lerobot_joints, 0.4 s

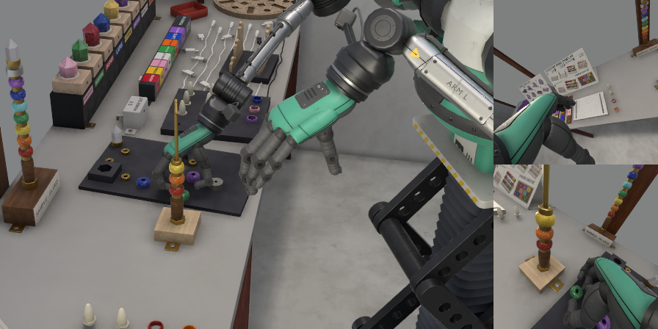R joints 52 64 -79 104 38 -33 71, 497 -211 830, 3 34 -94, 100 -6 1, 24, tips 17 20 106, 17 74 107, 7 43 74, -10 41 64, -21 40 58. L joints 88 74 -58 127 76 -89 49, 432 250 1174, 0 0 -100, -100 0 0, 96, tips 15 12 123, 21 -106 124, 4 -106 125, -13 -107 122, -28 -104 102. Torso joints 311. Base. Camera 712 1075 1751, -21 -81 -55, -97 23 4
{"right_j1.pos": 51.9, "right_j2.pos": 64.1, "right_j3.pos": -78.8, "right_j4.pos": 104.2, "right_j5.pos": 37.7, "right_j6.pos": -32.7, "right_j7.pos": 71.5, "right_grip.pos": 25, "right_thumb_x.pos": 16.7, "right_thumb_y.pos": 19.5, "right_thumb_z.pos": 106.0, "right_index_x.pos": 16.8, "right_index_y.pos": 74.3, "right_index_z.pos": 107.2, "right_middle_x.pos": 6.6, "right_middle_y.pos": 43.3, "right_middle_z.pos": 73.6, "right_ring_x.pos": -9.9, "right_ring_y.pos": 41.0, "right_ring_z.pos": 64.5, "right_little_x.pos": -21.4, "right_little_y.pos": 39.5, "right_little_z.pos": 58.2, "left_j1.pos": 88.1, "left_j2.pos": 74.3, "left_j3.pos": -58.1, "left_j4.pos": 126.7, "left_j5.pos": 76.0, "left_j6.pos": -89.0, "left_j7.pos": 49.5, "left_grip.pos": 100, "left_thumb_x.pos": 15.1, "left_thumb_y.pos": 12.0, "left_thumb_z.pos": 123.1, "left_index_x.pos": 21.1, "left_index_y.pos": -105.7, "left_index_z.pos": 124.2, "left_middle_x.pos": 4.0, "left_middle_y.pos": -106.3, "left_middle_z.pos": 125.3, "left_ring_x.pos": -12.5, "left_ring_y.pos": -106.8, "left_ring_z.pos": 121.6, "left_little_x.pos": -28.1, "left_little_y.pos": -104.4, "left_little_z.pos": 102.2, "t1.pos": 311.4, "forward.pos": 0.0, "left.pos": 0.0, "turn_left.pos": 0.0}

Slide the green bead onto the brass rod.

{"right_j1.pos": 51.5, "right_j2.pos": 64.6, "right_j3.pos": -78.8, "right_j4.pos": 104.1, "right_j5.pos": 37.5, "right_j6.pos": -32.0, "right_j7.pos": 71.5, "right_grip.pos": 25, "right_thumb_x.pos": 16.7, "right_thumb_y.pos": 20.0, "right_thumb_z.pos": 106.7, "right_index_x.pos": 16.8, "right_index_y.pos": 74.4, "right_index_z.pos": 107.2, "right_middle_x.pos": 6.6, "right_middle_y.pos": 43.3, "right_middle_z.pos": 73.7, "right_ring_x.pos": -9.9, "right_ring_y.pos": 39.9, "right_ring_z.pos": 66.1, "right_little_x.pos": -21.0, "right_little_y.pos": 39.7, "right_little_z.pos": 58.6, "left_j1.pos": 88.1, "left_j2.pos": 74.2, "left_j3.pos": -58.1, "left_j4.pos": 126.7, "left_j5.pos": 76.0, "left_j6.pos": -89.0, "left_j7.pos": 49.4, "left_grip.pos": 100, "left_thumb_x.pos": 15.1, "left_thumb_y.pos": 12.0, "left_thumb_z.pos": 123.1, "left_index_x.pos": 21.1, "left_index_y.pos": -105.7, "left_index_z.pos": 124.2, "left_middle_x.pos": 4.0, "left_middle_y.pos": -106.3, "left_middle_z.pos": 125.3, "left_ring_x.pos": -12.5, "left_ring_y.pos": -106.8, "left_ring_z.pos": 121.6, "left_little_x.pos": -28.1, "left_little_y.pos": -104.4, "left_little_z.pos": 102.2, "t1.pos": 311.4, "forward.pos": 0.0, "left.pos": 0.0, "turn_left.pos": 0.0}
